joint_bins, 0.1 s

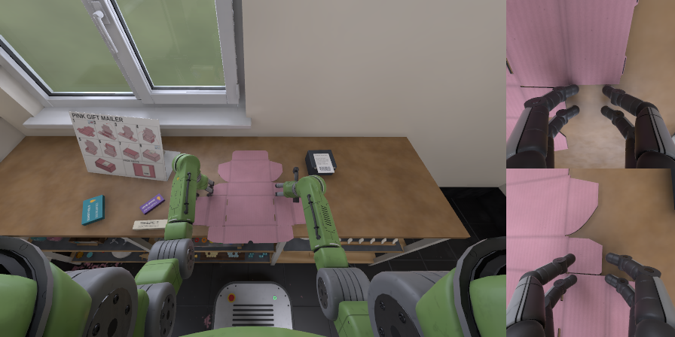R joints 0 -31 71 45 31 -69 103, 541 -149 829, 44 19 -88, 8 -98 -17, 44, tips 18 -30 147, 18 30 146, -18 30 146, -18 -30 146. L joints 5 2 29 66 35 -107 -61, 544 235 818, 14 -1 -99, 0 100 -1, 34, tips 18 24 146, 18 -25 147, -18 -25 146, -18 25 147. Torso joints 778. Base. Head 0 54. Camera 104 1 1615, 58 0 -81, 0 -100 0

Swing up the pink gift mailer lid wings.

134 140 129 117 142 114 134 89 128 128 128 128 128 128 128 128 128 128 128 128 122 116 136 136 132 117 140 76 128 128 128 128 128 128 128 128 128 128 128 128 128 128 128 128 128 128
